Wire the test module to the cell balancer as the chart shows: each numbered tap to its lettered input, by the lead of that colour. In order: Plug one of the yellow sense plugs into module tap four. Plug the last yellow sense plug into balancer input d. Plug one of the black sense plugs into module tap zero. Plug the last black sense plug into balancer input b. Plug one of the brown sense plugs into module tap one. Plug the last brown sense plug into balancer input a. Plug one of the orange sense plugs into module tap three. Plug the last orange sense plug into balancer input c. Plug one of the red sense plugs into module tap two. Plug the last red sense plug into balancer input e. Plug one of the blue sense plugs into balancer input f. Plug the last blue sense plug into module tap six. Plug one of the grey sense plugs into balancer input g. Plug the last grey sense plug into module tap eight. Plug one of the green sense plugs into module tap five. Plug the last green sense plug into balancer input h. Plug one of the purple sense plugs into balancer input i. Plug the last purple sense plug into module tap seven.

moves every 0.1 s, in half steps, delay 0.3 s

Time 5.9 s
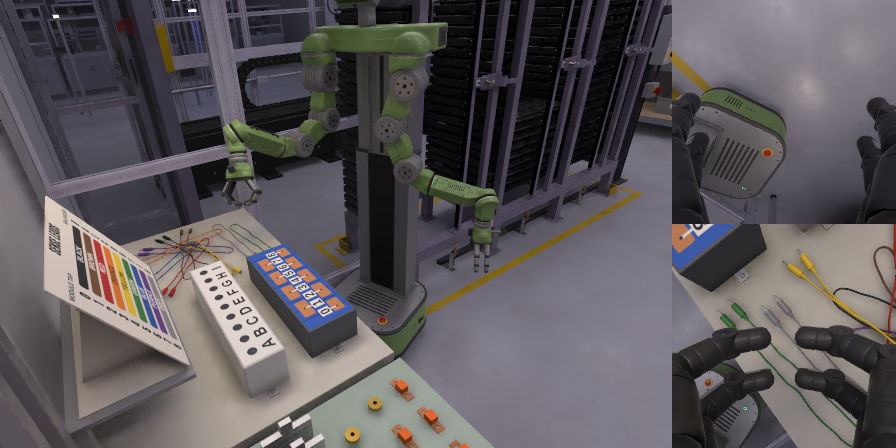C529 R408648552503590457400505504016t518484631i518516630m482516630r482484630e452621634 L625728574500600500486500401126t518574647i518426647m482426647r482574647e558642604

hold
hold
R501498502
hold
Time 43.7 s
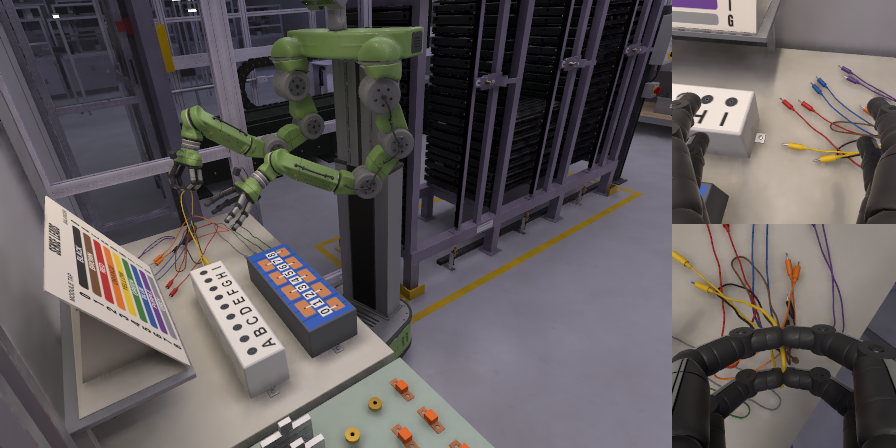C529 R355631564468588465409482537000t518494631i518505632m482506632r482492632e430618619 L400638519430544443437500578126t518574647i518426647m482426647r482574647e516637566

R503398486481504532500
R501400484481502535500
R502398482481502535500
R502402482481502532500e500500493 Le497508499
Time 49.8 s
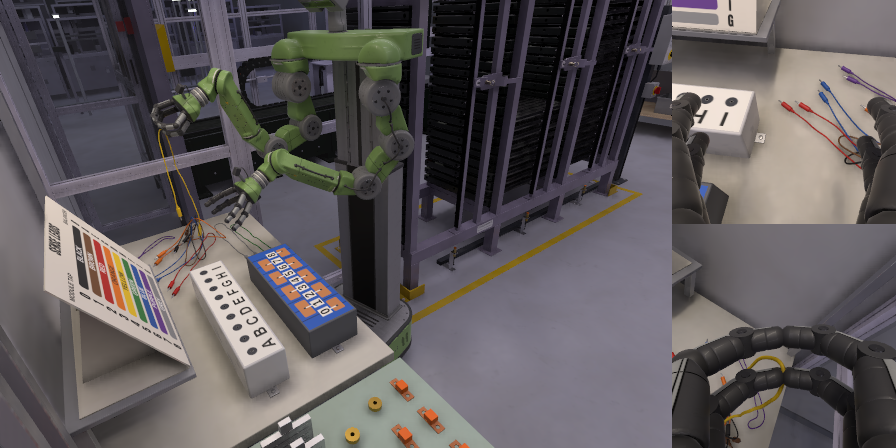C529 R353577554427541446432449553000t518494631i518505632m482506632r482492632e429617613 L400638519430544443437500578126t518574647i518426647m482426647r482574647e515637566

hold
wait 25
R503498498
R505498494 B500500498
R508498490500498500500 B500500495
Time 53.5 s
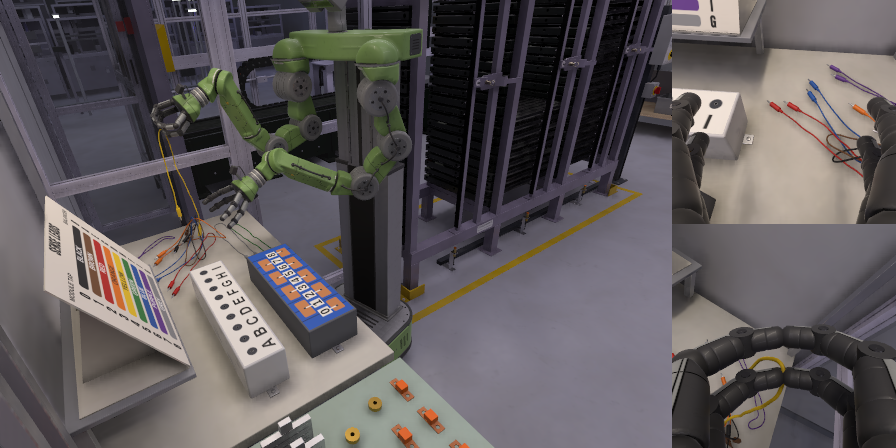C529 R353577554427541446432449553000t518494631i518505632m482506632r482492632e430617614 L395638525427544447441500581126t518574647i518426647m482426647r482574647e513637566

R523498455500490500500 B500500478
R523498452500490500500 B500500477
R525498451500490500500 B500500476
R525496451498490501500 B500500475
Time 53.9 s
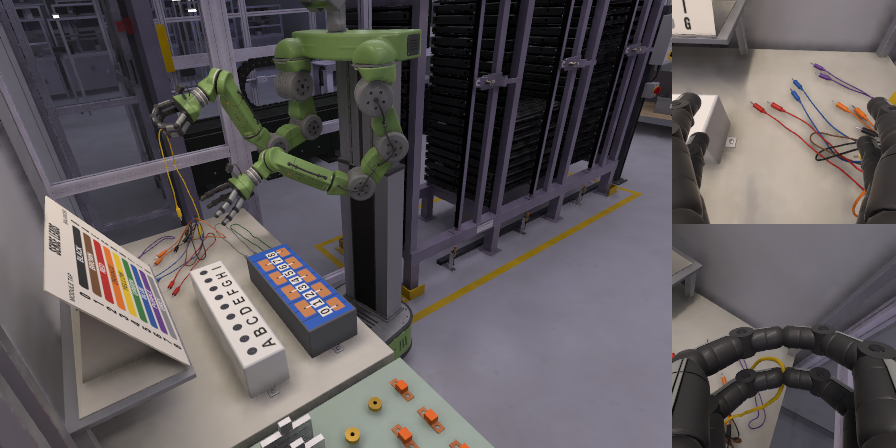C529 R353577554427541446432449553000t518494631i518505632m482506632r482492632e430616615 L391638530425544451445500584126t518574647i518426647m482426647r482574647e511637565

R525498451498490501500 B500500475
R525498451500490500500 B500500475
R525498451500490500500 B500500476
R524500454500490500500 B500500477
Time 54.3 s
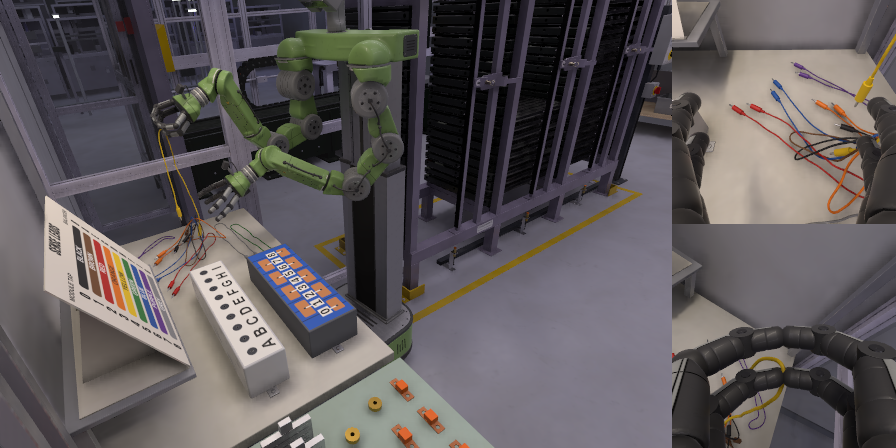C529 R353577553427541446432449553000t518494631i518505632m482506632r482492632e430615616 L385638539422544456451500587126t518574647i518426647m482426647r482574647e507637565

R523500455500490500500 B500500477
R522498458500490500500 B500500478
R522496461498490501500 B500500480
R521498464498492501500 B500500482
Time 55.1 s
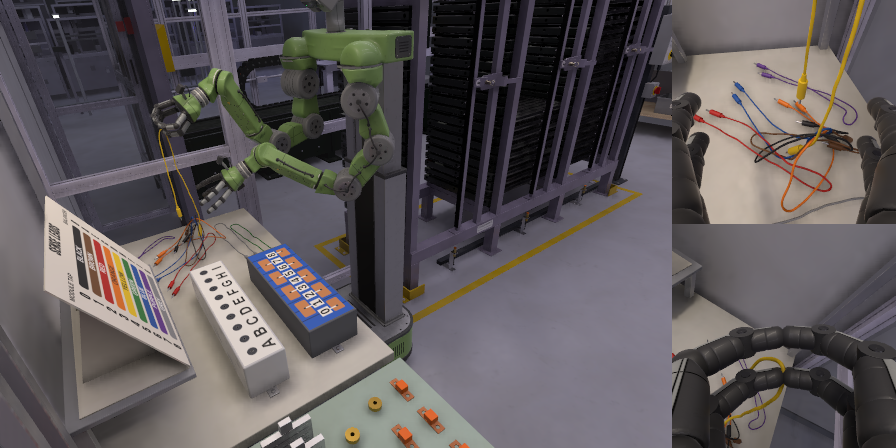C529 R353577553427541446432449553000t518494631i518505632m482506632r482492632e432613619 L376638555416544467463500593126t518574647i518426647m482426647r482574647e500637565

R509498484500496500500 B501500491
R508498490 B500500494
hold
hold
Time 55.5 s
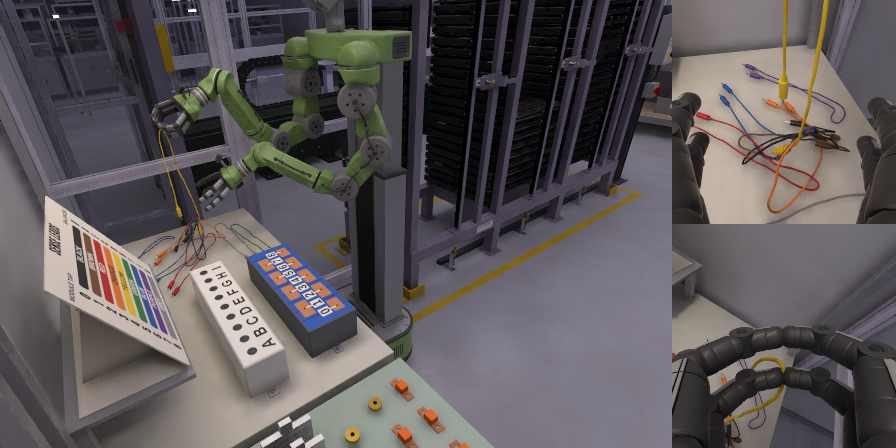C529 R353577554427541446432449553000t518494631i518505632m482506632r482492632e432613620 L374638559415544470466500594126t518574647i518426647m482426647r482574647e499637565

hold
hold
hold
hold
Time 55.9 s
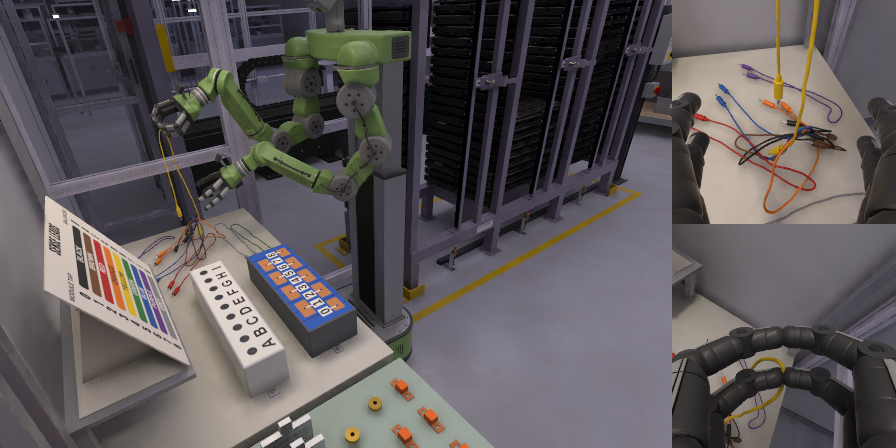C529 R353577554427541446432449553000t518494631i518505632m482506632r482492632e432612620 L374638560415544470467500594126t518574647i518426647m482426647r482574647e498637565

hold
hold
hold
hold
hold
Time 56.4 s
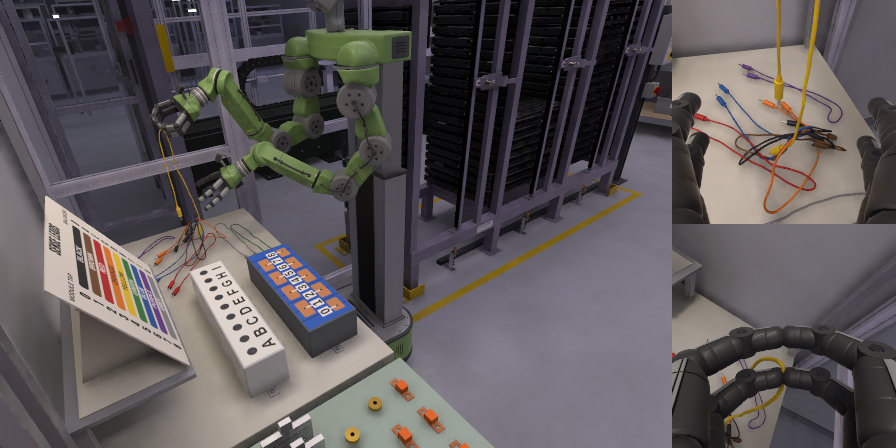C529 R353577554427541446432449553000t518494631i518505632m482506632r482492632e432612620 L374638560415544470467500594126t518574647i518426647m482426647r482574647e498637565

hold
hold
hold
hold
R503498501
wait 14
L501500502t500497500i500503500m500503500r500497500
Lt500491500i500509500m500509500r500491500
L498502501t500488500i500512500m500512500r500488500
L498504501t500490500i500511500m500511500r500489500
L496506501t500492500i500511500m500511500r500489500
L494506502t500494500i500511500m500511500r500489500
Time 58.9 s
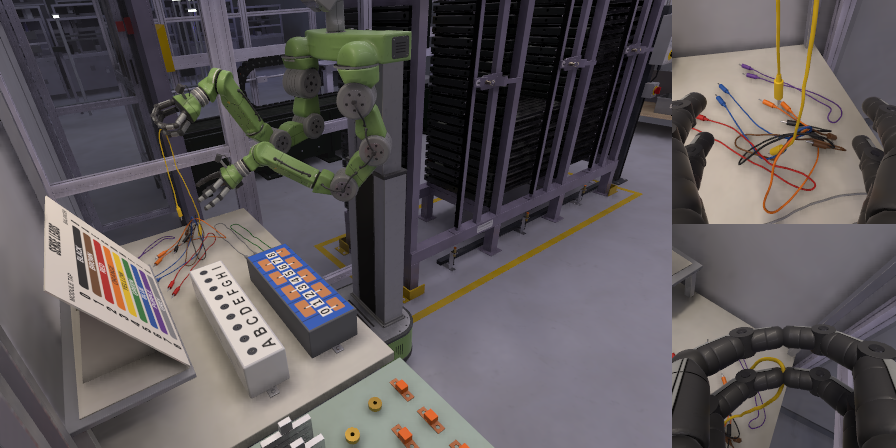C529 R353577554427541446432449553000t518494631i518505632m482506632r482492632e432612620 L373639560415544470467500594115t518565647i518435647m482435647r482565647e498638565

L495506503500502500500t500495500i500511500m500511500r500489500
L495508503t500494500i500511500m500511500r500489500
L497508502t500493500i500511500m500511500r500489500
L496508501t500492500i500511500m500511500r500489500
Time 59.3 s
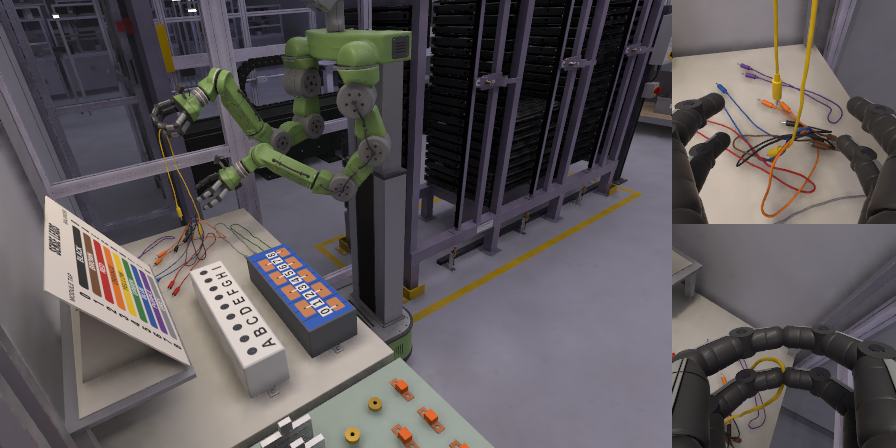C529 R353577554427541446432449553000t518494631i518505632m482506632r482492632e432612620 L372640560415544470467500594094t518557647i518447647m482447647r482553647e497638565

L495506503t500492500i500512500m500512500r500488500
L495506503t500491500i500512500m500512500r500488500
L495506503500502500500t500491500i500512500m500512500r500488500
L496508501t500491500i500512500m500512500r500488500
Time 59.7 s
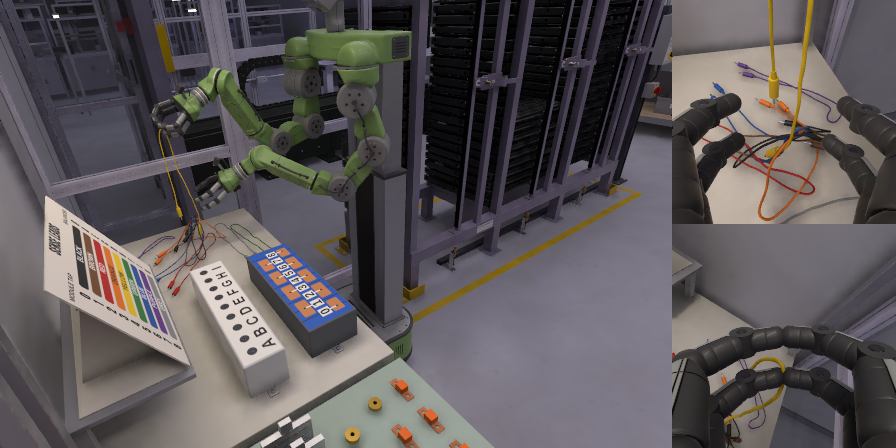C529 R353577554427541446432449553000t518494631i518505632m482506632r482492632e432612620 L371642560415544471468500595073t518548647i518460647m482460647r482540647e497638565

L496506501t500488500i500512500m500512500r500488500
L495506503t500488500i500506500m500506500r500494500
L495508503t500487500i500505500m500505500r500495500
L497508502500502500500t500496499i500503499m500503499r500497499
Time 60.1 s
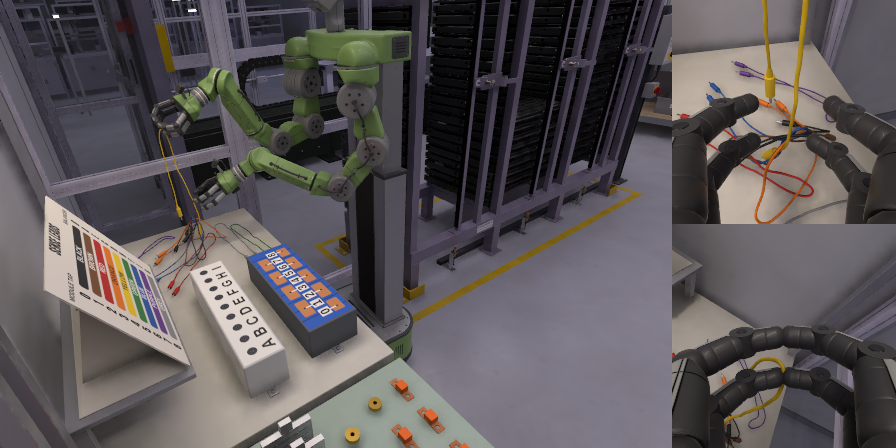C529 R353577554427541446432449553000t518494631i518505632m482506632r482492632e432612620 L369644561415544472468500595043t518535647i518476647m482476647r482524647e495638565

L496506501t500496499i500509498m500509498r500491498
L494506502t500497500i500501500m500501500r500499500
L494506502t500496500
L495506503t500496501
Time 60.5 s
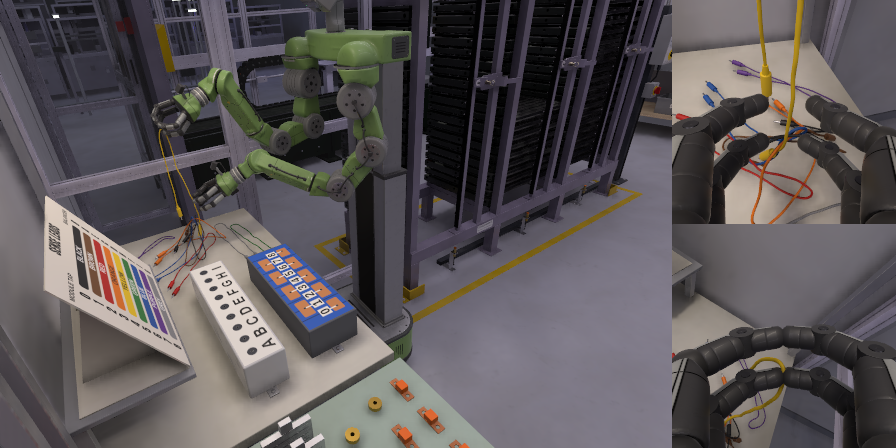C529 R353577554427541446432449553000t518494631i518505632m482506632r482492632e432612620 L368645561415544472469500595027t518525646i518482646m482482646r482518646e495638565

L497508502t500498499i500504499m500504499r500496499
L497508502500502500500t500498500i500499500m500499500r500501500
L496508501i500499500m500499500r500501500
L496506501
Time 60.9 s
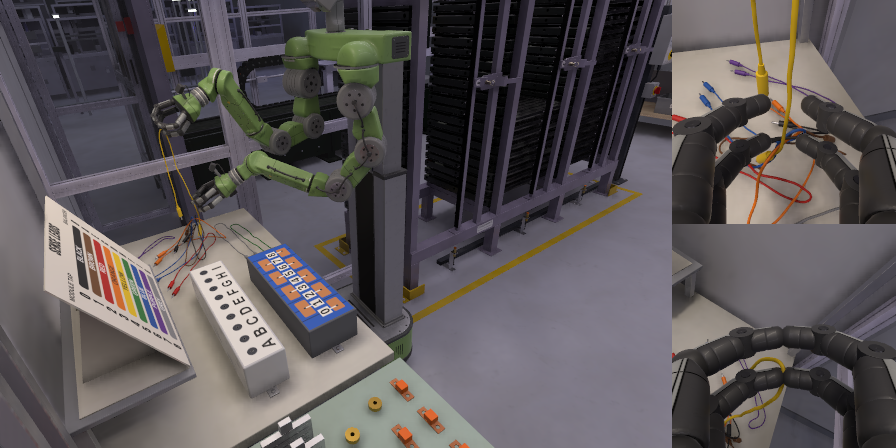C529 R353577554427541446432449553000t518494631i518505632m482506632r482492632e432612620 L366647561415544472469500595022t518520647i518482647m482482647r482518647e493638566

L494506502
L495506503
L497506502499502503500
L498506501
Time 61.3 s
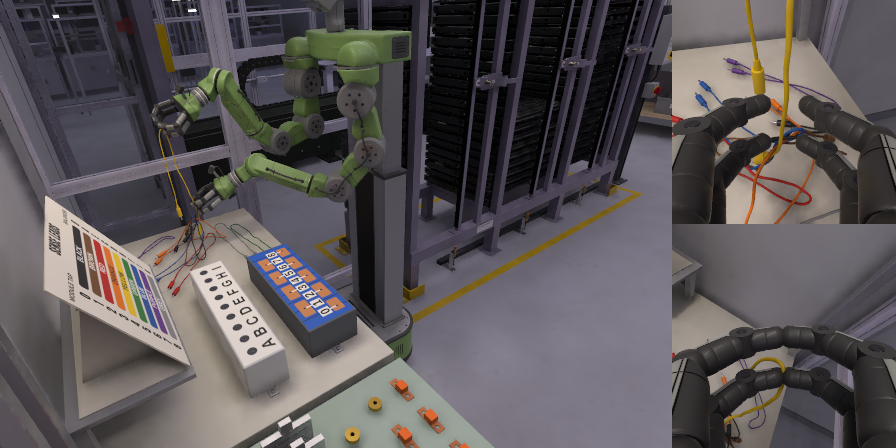C529 R353577554427541446432449553000t518494631i518505632m482506632r482492632e432612620 L365649562414544473470500595021t518519647i518481646m482481646r482519646e493638566

L498504501
hold
L497500499
L491502497
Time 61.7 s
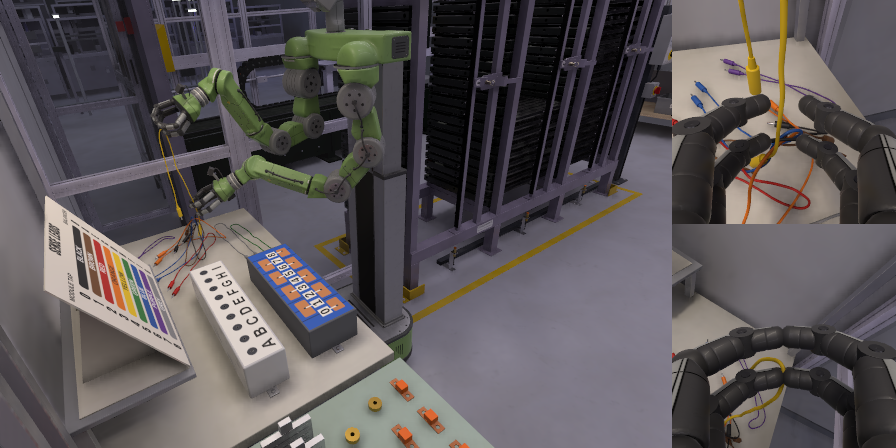C529 R353577554427541446432449553000t518494631i518505632m482506632r482492632e432612620 L364650562414543474471500596021t518519647i518481646m482481646r482519646e492639566

L481502494
L475504493
L472504490
L470506492
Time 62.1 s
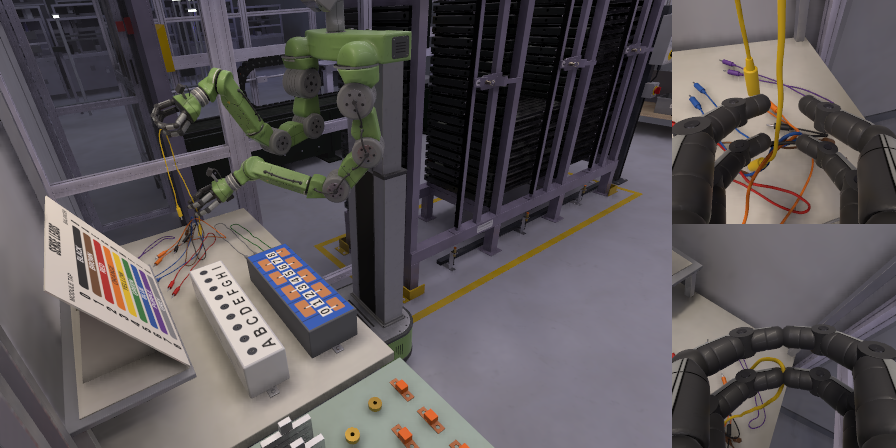C529 R353577554427541446432449553000t518494631i518505632m482506632r482492632e432612620 L362651562414543474471500596021t518519647i518481646m482481646r482519646e491639566

L470504492
L472504490t500497500i500502500m500502500r500498500
L480502492t500495500i500505500m500505500r500495500
L489502495t500495500
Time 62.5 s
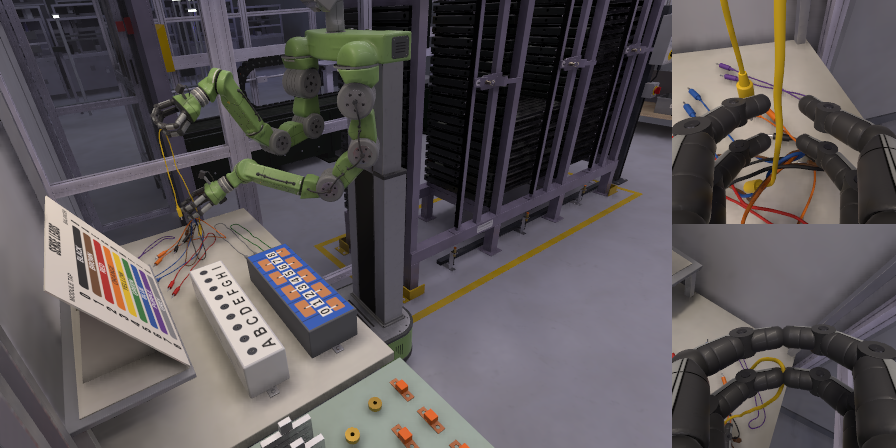C529 R353577554427541446432449553000t518494631i518505632m482506632r482492632e432612620 L354652559414543474471500596021t518519647i518481646m482481646r482519646e484637566

Lt500495500i500505500m500505500r500495500
Lt500498500i500502500m500502500r500498500
L503498501t500496499i500506498m500506498r500494498
Lt500499500i500502500m500502500r500498500
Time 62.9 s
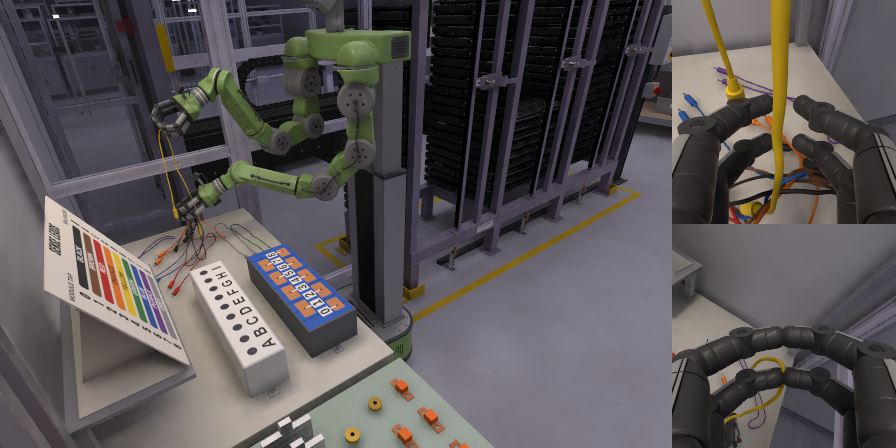C529 R353577554427541446432449553000t518494631i518505632m482506632r482492632e432612620 L351653558414543474471500596012t518514647i518485646m482485647r482515646e481636566

Lt500498499i500503499m500503499r500497499
Lt500495498i500506498m500506498r500494498
Lt500499500i500501500m500501500r500499500
Lt500497499i500504498m500504498r500496498
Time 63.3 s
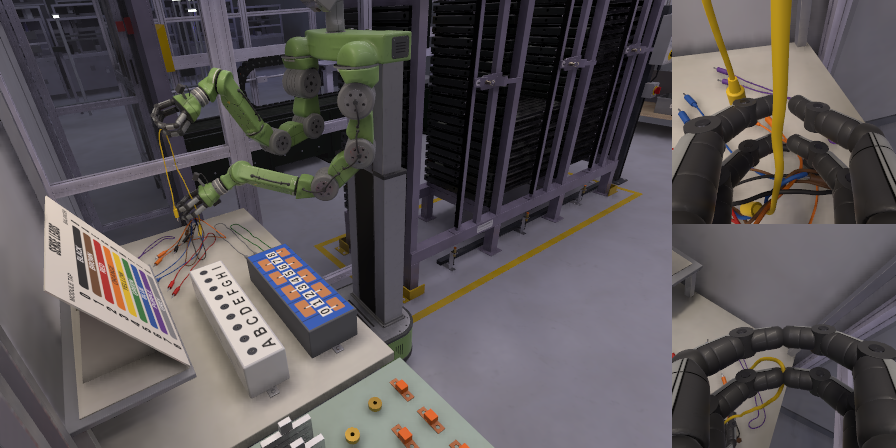C529 R353577554427541446432449553000t518494631i518505632m482506632r482492632e432612620 L351653558414543474471500596005t518510646i518489646m482489646r482511646e481636566

Lt500503502i500497502m500497502r500503502
hold
hold
L503502501t500501500
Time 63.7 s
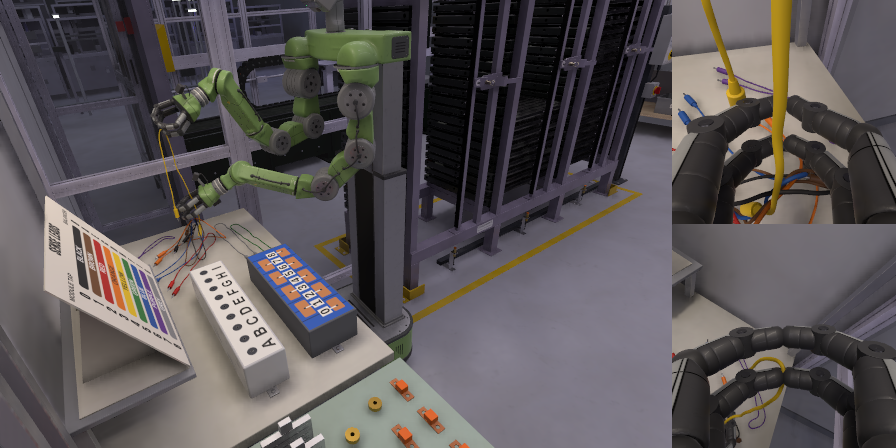C529 R353577554427541446432449553000t518494631i518505632m482506632r482492632e432612620 L351653558414543474471500596000t518508645i518493645m482493645r482507645e481636566

L503508501
L503518501
L504528499
R503496501 L504536499
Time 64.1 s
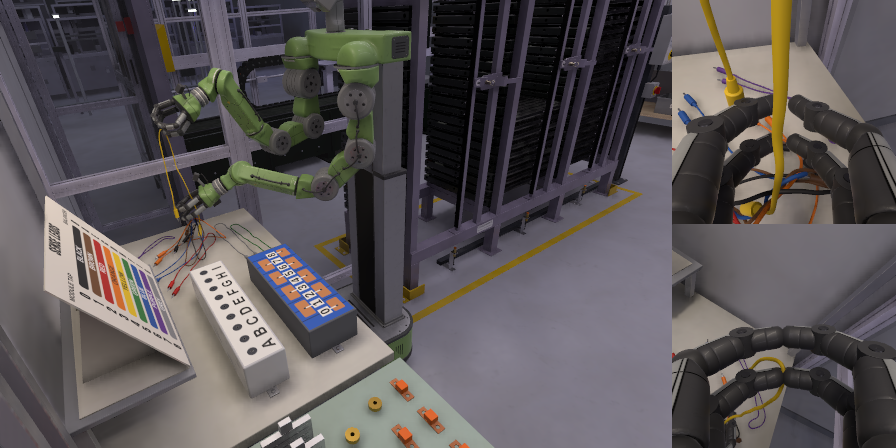C529 R353577554427541446432449553000t518494631i518505632m482506632r482492632e432612620 L351653558414543474471500596005t518510647i518490647m482490647r482510647e481636566

R503492501 L506540498
R504486502 L506538498
R506478501 L507538500
R506470501 L504534499500500500500
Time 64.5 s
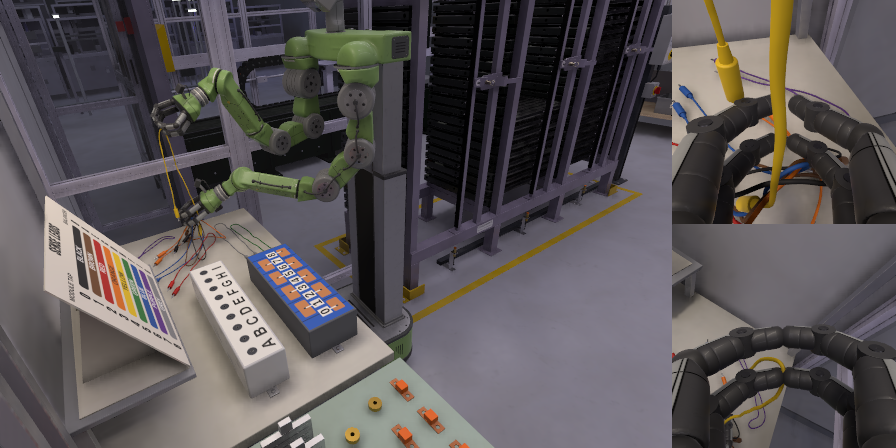C529 R353576554427541446432449553000t518494631i518505632m482506632r482492632e432612620 L351660558414543474471500596005t518511647i518490647m482490647r482510647e482638566

R506466501 L504532499
R507464503 L504524499
R507464503 L504516499
R507462503 L503506501
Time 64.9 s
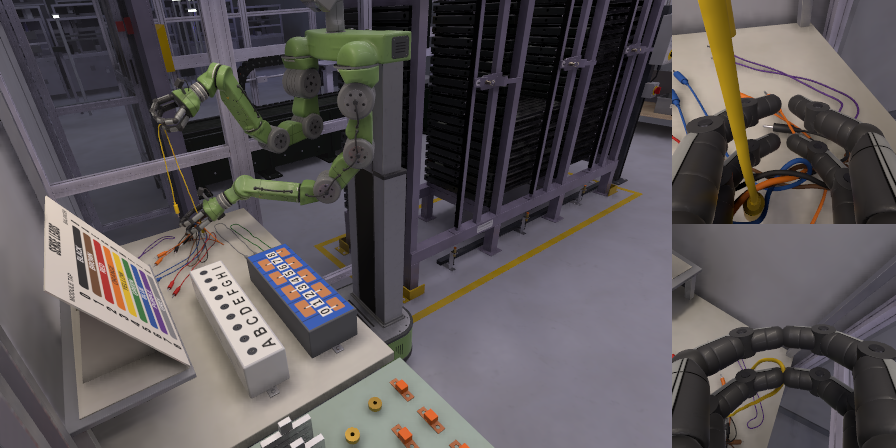C529 R354572554427541446432449553000t518494631i518505632m482505632r482492632e431610619 L352668558414543474471500596005t518511647i518490647m482490647r482510647e483639566

R506466501
R504464502
R504464502
R505466504
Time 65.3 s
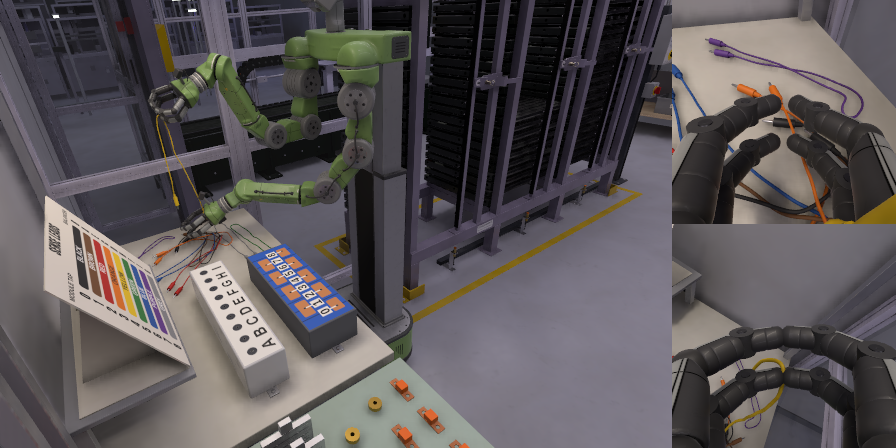C529 R354565554427541446432449553000t518494631i518505632m482506632r482492632e429605617 L352671558414543474471500596005t518511647i518490647m482490647r482511647e483640566

R507470503
R506478501
R506484501
R503492501
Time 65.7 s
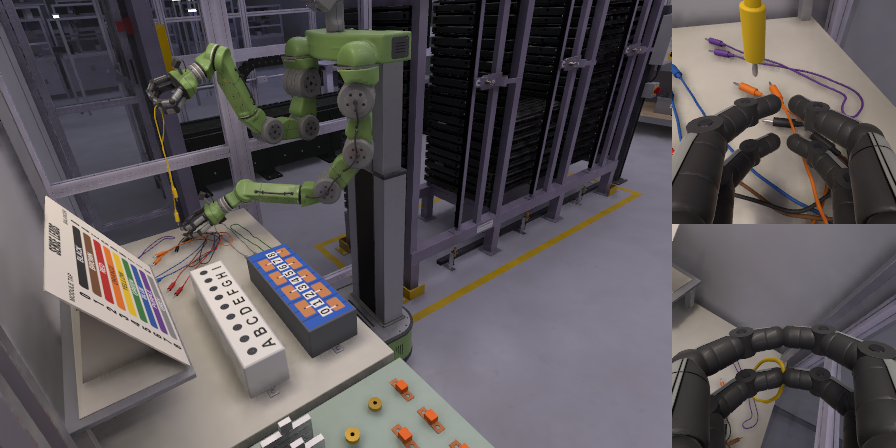C529 R355557555427541446432449553000t518494631i518505632m482506632r482492632e427599615 L352671558414543474471500596005t518511647i518490647m482490647r482511647e483640566

hold
hold
hold
hold
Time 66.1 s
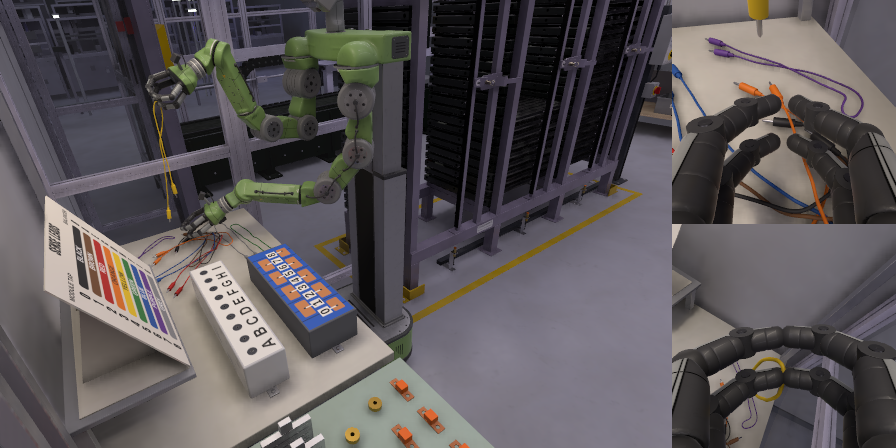C529 R355555555427541446432449553000t518494631i518505632m482506632r482492632e427597614 L352671558414543474471500596005t518511647i518490647m482490647r482511647e483640566

hold
R504498502
hold
hold
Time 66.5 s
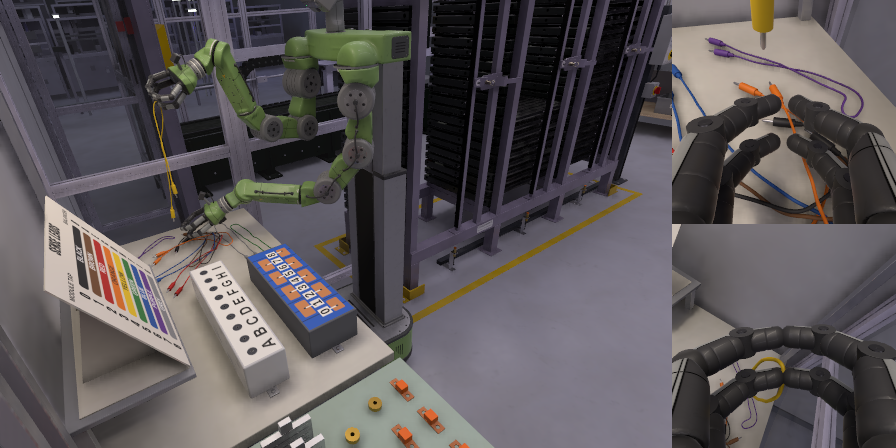C529 R355555555427541446432449553000t518494631i518505632m482506632r482492632e427597614 L352671558414543474471500596005t518511647i518490647m482490647r482511647e483640566

hold
R503500501
hold
hold
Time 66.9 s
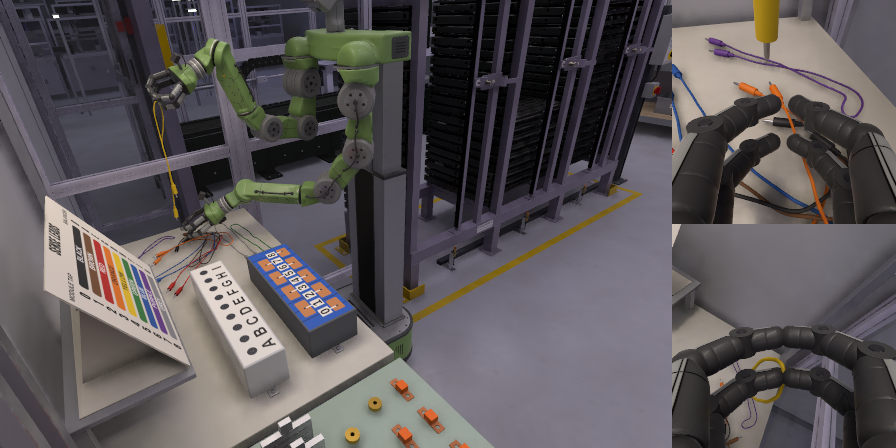C529 R355555555427541446432449553000t518494631i518505632m482506632r482492632e427597614 L352671558414543474471500596005t518511647i518490647m482490647r482511647e483640566

hold
hold
hold
hold
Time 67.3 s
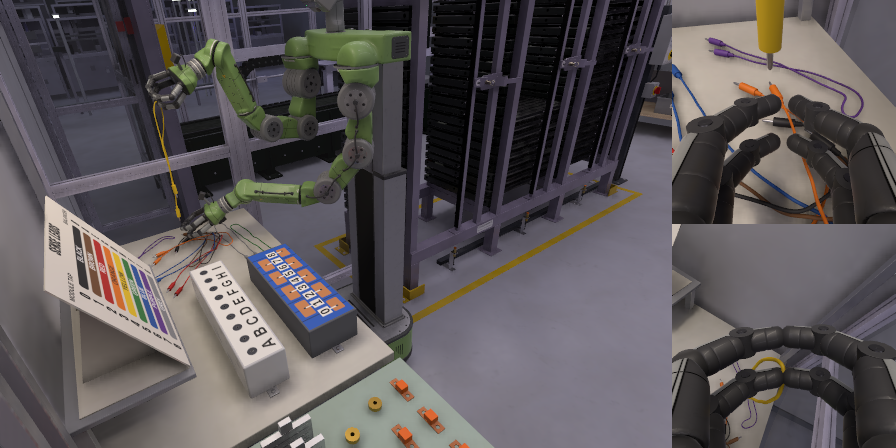C529 R355556555427541446432449553000t518494631i518505632m482506632r482492632e427597614 L352671558414543474471500596005t518511647i518490647m482490647r482511647e483640566

hold
hold
L509492503t500505500i500495500m500495500r500505500
L518484505t500510500i500489500m500489500r500510500
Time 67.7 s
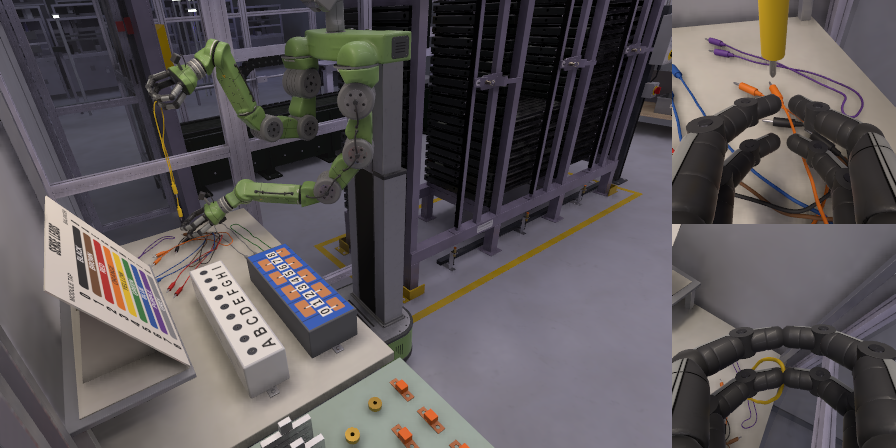C529 R355556555427541446432449553000t518494631i518505632m482506632r482492632e427597614 L352671558414543474471500596005t518511647i518490647m482490647r482511647e483640566

L531470510r500510500
L542458512
L553448510500498500500t500502500r500503500
L559440501500496500500
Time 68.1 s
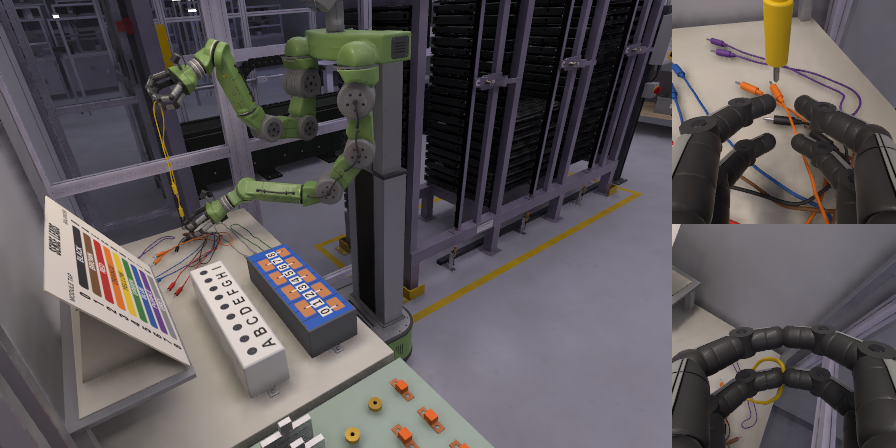C529 R355556555427541446432449553000t518494631i518505632m482506632r482492632e427597614 L355669558414543474471500596018t518517647i518483647m482483647r482516647e485640566

L566438486500494500500
L568438472500492500500
L571438458500488500500
L568440451500486500500
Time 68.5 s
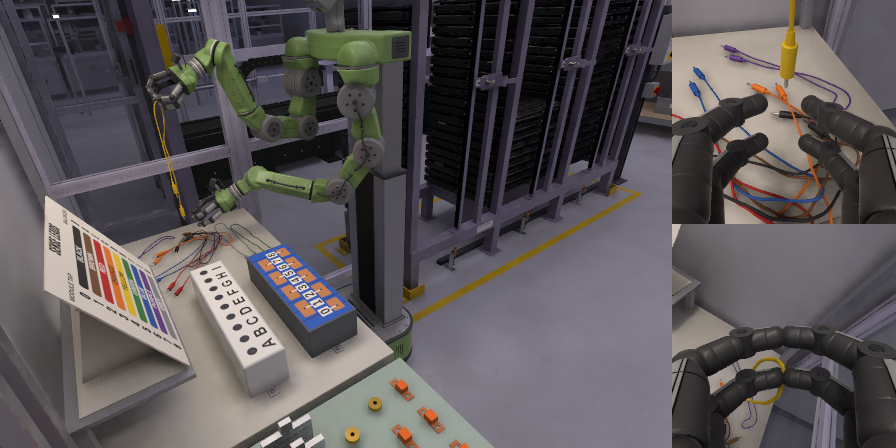C529 R355556555427541446432449553000t518494631i518505632m482506632r482492632e427597615 L366658559414543473469500595026t518521647i518479647m482479647r482521647e494640565

L558450443500484500500
L547460438498484501500
L538470435498484501500
L533482436499484498500
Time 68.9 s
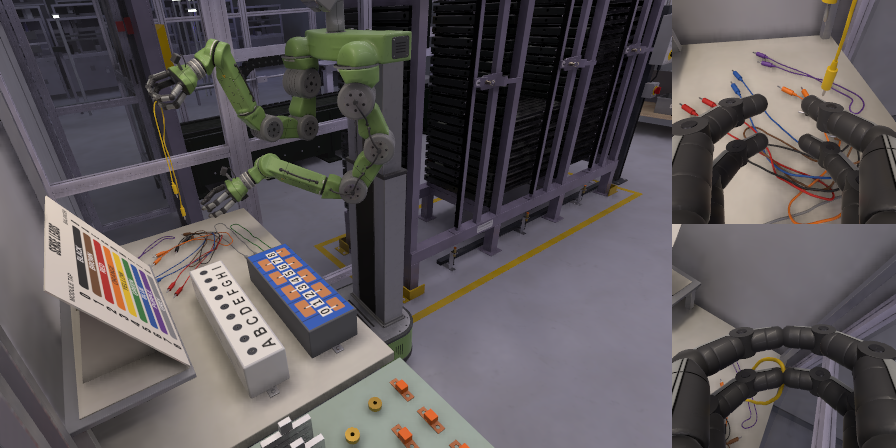C529 R355556555427541446432449553000t518494631i518505632m482506632r482492632e427597615 L380646550417544466462499593026t518521647i518479647m482479647r482521647e505639563

L528490442499486498500
L524496450498488501500
L517498464498492501500
L511500478500494500500
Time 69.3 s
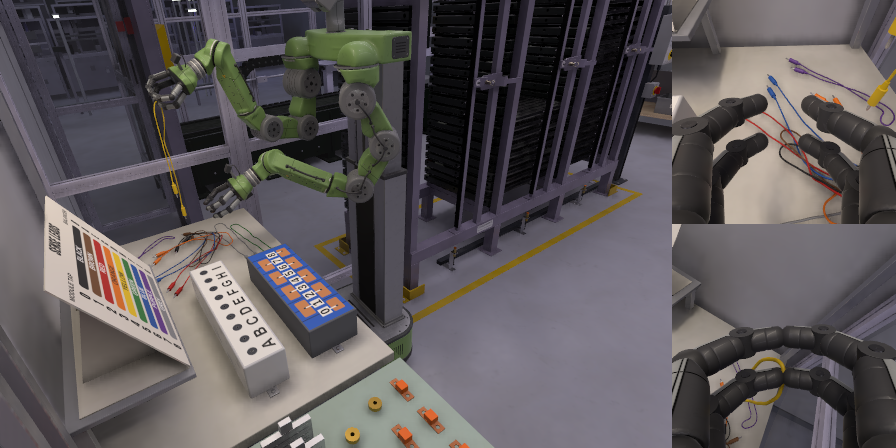C529 R355556555427541446432449553000t518494631i518505632m482506632r482492632e427597614 L388641535421544457452500588026t518521647i518479647m482479647r482521647e511638563

L506498491
hold
hold
hold
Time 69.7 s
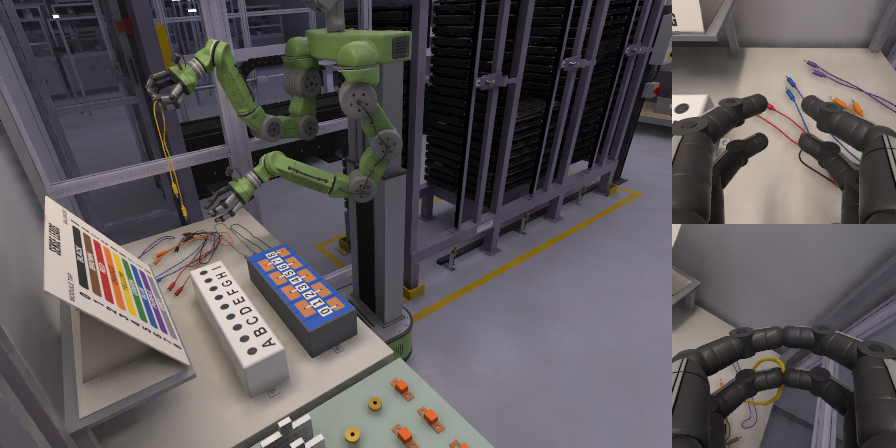C529 R355556555427541446432449553000t518494631i518505632m482506632r482492632e427597614 L390641530423544454448499586026t518521647i518479647m482479647r482521647e512638563

hold
hold
L501500502
hold
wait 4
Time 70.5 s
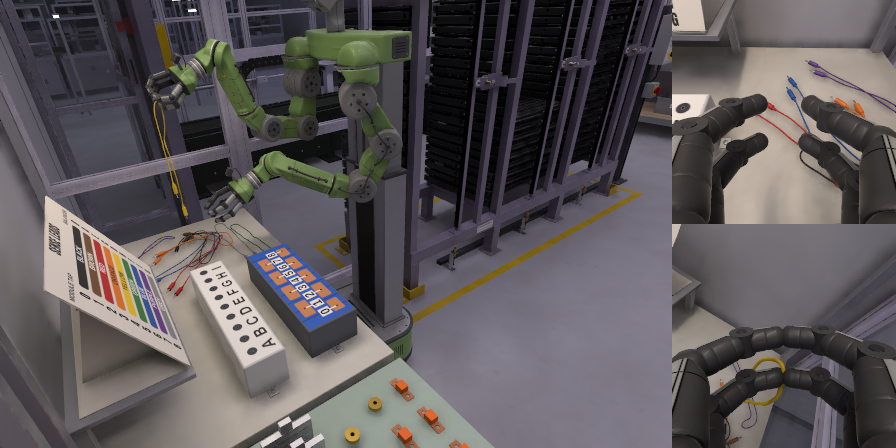C529 R355556555427541446432449553000t518494631i518505632m482506632r482492632e427597614 L390641530423544453448500585026t518521647i518479647m482479647r482521647e512638563

hold
hold
hold
hold
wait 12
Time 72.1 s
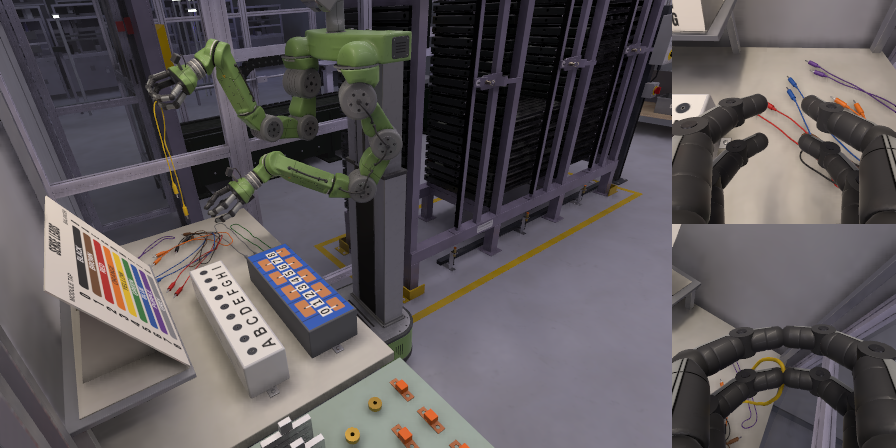C529 R355556555427541446432449553000t518494631i518505632m482506632r482492632e427597614 L390641530423544453448500585026t518521647i518479647m482479647r482521647e512638563

hold
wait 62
L507492510
L510484515
L508474512
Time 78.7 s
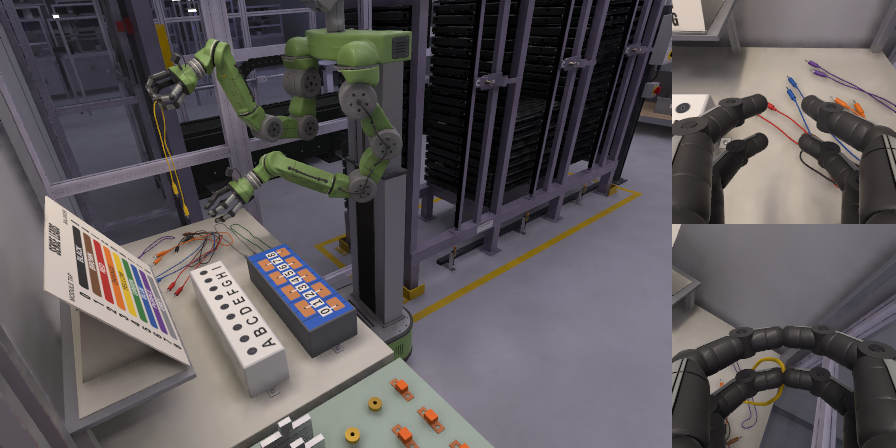C529 R355556555427541446432449553000t518494631i518505632m482506632r482492632e427597614 L390641530423544453448500585026t518521647i518479647m482479647r482521647e512638563

L503464505
L501452502
L501442502
L501432502
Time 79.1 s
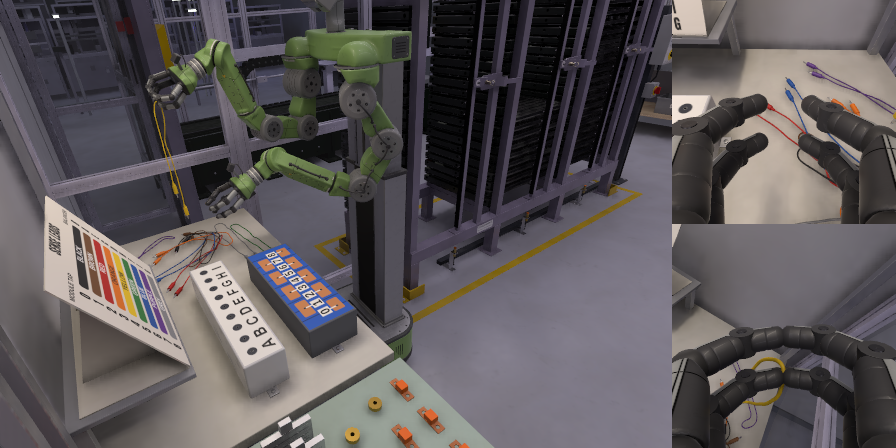C529 R355555555427541446432449553000t518494631i518505632m482506632r482492632e427597614 L391636532423543453448500585026t518521647i518479647m482479647r482521647e512637563

L503428498
L507424485500496500500
R503500501 L513424467499490498500
R507502495500498500500 L525424434501482497500
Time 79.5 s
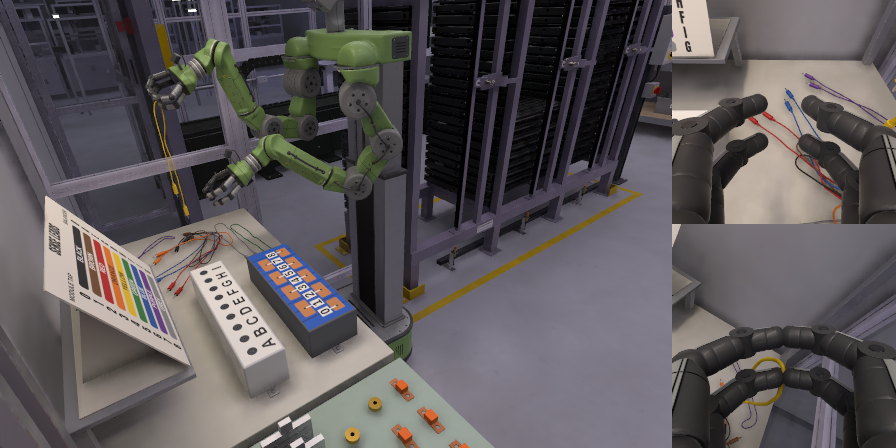C529 R355556555427541446432449553000t518494631i518505632m482506632r482492632e427597614 L392623532423543453448500586026t518521647i518479647m482479647r482521647e507635563

R514506488501496502500 L538430401502474496500
R525512476502492503500 L562436368503466493500
R534520465505488504500 L588444342504458492500
R546526451506482505500 L625456322506448491500
